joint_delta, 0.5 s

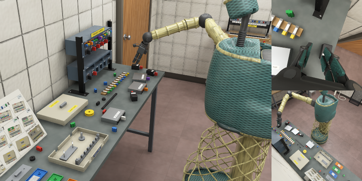R joints 120 59 46 95 -86 -51 26, 841 -460 979, 37 5 -93, 12 -99 0, 39. Torso joints 671. Base. Camera 83 1638 1851, 30 -83 -46, -93 -35 4

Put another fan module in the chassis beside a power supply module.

R523571484530494486436500 B500500500
